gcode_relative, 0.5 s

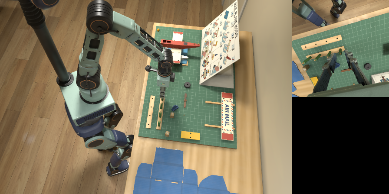R 352 -135 964, 0 0 -100, 56 83 0, 32. Base. Camera -35 -756 2176, 21 45 -87, 90 -44 -1

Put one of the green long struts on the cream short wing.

G91 G1 X0.6 Y0.4 Z-27.3 A-0.3 B0.1 C-0.1 S8.4
